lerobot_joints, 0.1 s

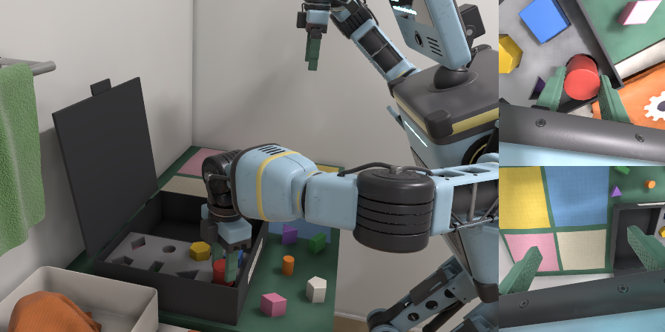R joints 161 33 -90 94 -50 109 -111, 405 -149 443, 0 0 -100, 0 100 0, 110. L joints 126 41 -107 88 97 -80 81, 567 256 100, 0 1 -100, -58 81 1, 41. Torso joints 398. Base. Camera 509 960 629, 3 -92 -40, -100 -6 6
{"right_j1.pos": 160.8, "right_j2.pos": 32.5, "right_j3.pos": -89.9, "right_j4.pos": 94.4, "right_j5.pos": -50.2, "right_j6.pos": 108.9, "right_j7.pos": -111.2, "right_grip.pos": 100, "left_j1.pos": 125.9, "left_j2.pos": 40.8, "left_j3.pos": -106.5, "left_j4.pos": 87.8, "left_j5.pos": 96.7, "left_j6.pos": -80.0, "left_j7.pos": 81.1, "left_grip.pos": 37, "t1.pos": 398.4, "forward.pos": 0.0, "left.pos": 0.0, "turn_left.pos": 0.0}

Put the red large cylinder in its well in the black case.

{"right_j1.pos": 160.8, "right_j2.pos": 32.5, "right_j3.pos": -89.9, "right_j4.pos": 94.4, "right_j5.pos": -50.2, "right_j6.pos": 108.9, "right_j7.pos": -111.2, "right_grip.pos": 100, "left_j1.pos": 125.3, "left_j2.pos": 40.8, "left_j3.pos": -106.6, "left_j4.pos": 87.8, "left_j5.pos": 96.2, "left_j6.pos": -79.5, "left_j7.pos": 81.2, "left_grip.pos": 25, "t1.pos": 398.4, "forward.pos": 0.0, "left.pos": 0.0, "turn_left.pos": 0.0}
